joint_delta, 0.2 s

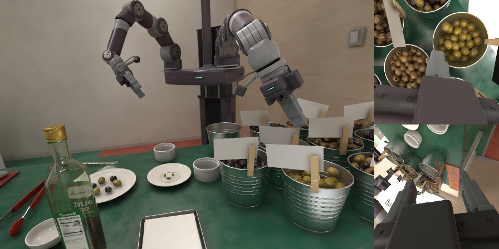R joints 3 32 22 96 62 56 -14, 456 -45 271, -3 73 -68, -61 -55 -57, 72. L joints 33 79 -4 33 149 -66 -115, 521 609 224, -15 46 -87, 98 -2 -18, 0. Torso joints 769. Camera 1052 690 376, -75 -60 -29, -61 79 -7

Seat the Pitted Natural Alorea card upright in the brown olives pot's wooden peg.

L499504498496500498500500
